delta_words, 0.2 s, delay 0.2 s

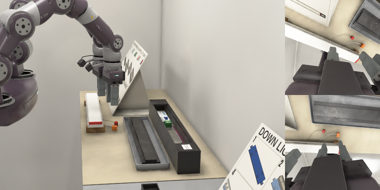R -111 464 1681, -1 100 -1, 38 -1 -92, 40. L -162 464 1798, -1 100 0, 38 0 -92, 0. Base. Camera 1430, 0 25 97, 100 -1 0

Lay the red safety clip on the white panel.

R left 2 up 1 near 1 tipaway 0 L left 9 down 6 away 10 cw 22 open 40 B500500500
